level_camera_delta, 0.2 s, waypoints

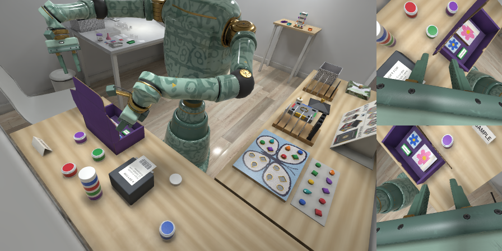R -450 433 789, 23 92 -32, -93 11 -36, 40. L -179 474 522, -49 85 20, 21 -11 97, 41. Base. Camera 1496, 7 66 75, 99 -10 0

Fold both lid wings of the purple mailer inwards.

R489519477486469499500 L501511487499533513500 B500500500
